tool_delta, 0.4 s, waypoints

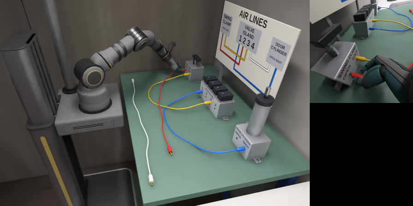R 166 612 1225, 66 61 44, 20 42 -88, 3, tips 14 29 104, 13 51 106, 6 38 53. Base. Camera 655, 0 58 82, 100 0 0

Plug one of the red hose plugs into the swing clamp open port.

R505500505500500500497t502518493i504481492m500500500
